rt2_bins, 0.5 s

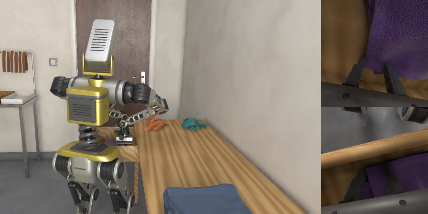R 339 -24 653, -11 1 -99, -36 93 5, 38. L 563 77 655, 16 10 -98, -37 93 3, 38. Base. Camera -1083 -563 1363, 95 20 -24, 22 -97 5

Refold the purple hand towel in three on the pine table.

0 127 128 123 128 128 128 168 129 128 122 128 128 128 167 128 128 128
